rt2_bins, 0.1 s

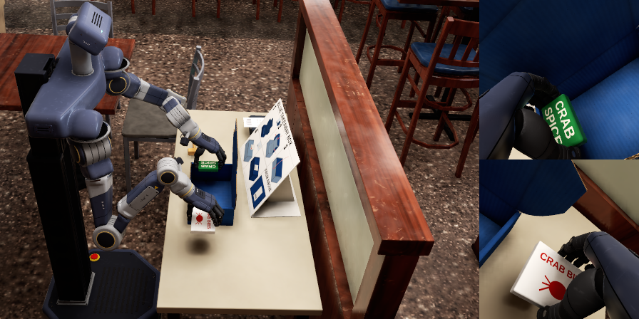R 430 -237 136, 0 0 -100, 100 0 0, 75, tips 15 2 125, 21 91 125, 4 92 125, -12 93 121, -27 89 109. L 442 52 129, 0 -1 -100, -100 0 0, 71, tips 16 -4 125, 21 -89 125, 4 -90 126, -12 -89 122, -28 -87 109. Base. Camera 433 -1498 1362, 6 79 -61, 100 -3 7

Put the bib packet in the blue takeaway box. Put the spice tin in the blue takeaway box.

0 128 128 128 128 128 128 95 128 128 128 128 128 128 128 128 128 128 128 128 128 128 128 129 128 121 128 128 128 108 126 128 128 128 128 128 128 128 128 128 128 128 128 128 128 128 128 128
